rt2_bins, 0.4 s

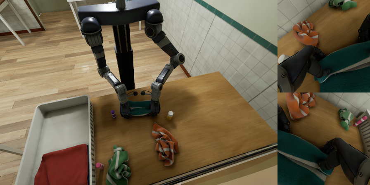R 452 -80 824, -12 20 -97, 96 -22 -17, 35, tips 15 18 125, 21 68 125, 4 68 125, -12 69 121, -28 72 110. L 482 86 823, -18 -16 -97, -98 11 17, 35, tips 15 -18 125, 21 -67 125, 4 -67 125, -13 -68 122, -27 -69 109. Base. Camera 922 -120 1733, -58 15 -80, 26 97 -1

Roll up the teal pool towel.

0 128 128 128 123 109 128 230 128 133 128 128 124 128 128 123 128 128 124 128 128 122 128 127 127 128 125 111 128 222 128 126 128 128 133 128 128 133 128 128 133 128 128 133 128 128 128 128
